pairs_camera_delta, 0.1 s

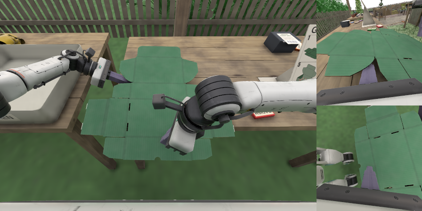R 22 113 444, -29 49 82, 34 -75 56, 0. L -115 -99 631, 87 29 40, 2 80 -60, 0. Base. Head 0 53. Camera 1261, 0 -60 -80

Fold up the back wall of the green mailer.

R: position x=+0 y=-42 z=+21 rotation rx=+2.0 ry=+1.7 rz=+8.8 grip=+15 | L: position x=+0 y=+0 z=+0 rotation rx=+0.0 ry=-0.1 rz=+0.0 grip=+1
